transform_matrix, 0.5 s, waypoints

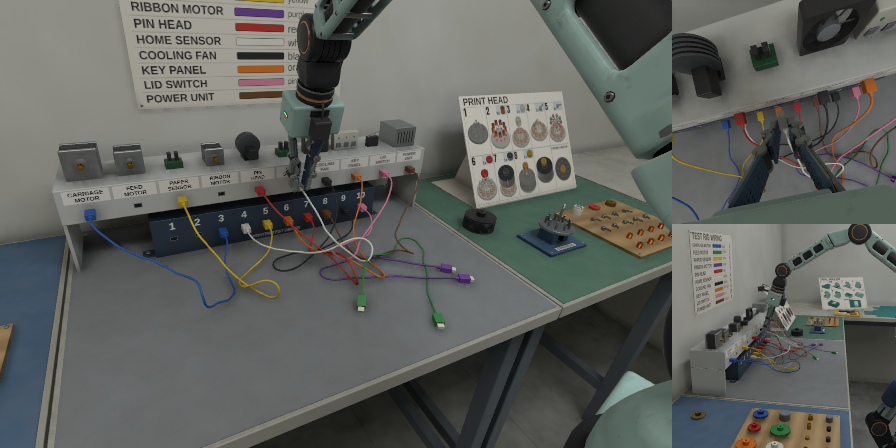R 692 -173 947, 29 -7 -95, -22 -98 0, 15. Base. Camera 87 258 1263, 66 -58 -49, -63 -77 6
matrix: 0.932 -0.215 0.293 0.692 -0.205 -0.977 -0.067 -0.173 0.301 0.002 -0.954 0.947; gripper: 0.015
base: 0.000 0.000 0.000

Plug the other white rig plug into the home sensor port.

matrix: 0.928 -0.219 0.300 0.697 -0.210 -0.976 -0.065 -0.174 0.307 -0.003 -0.952 0.945; gripper: 0.000
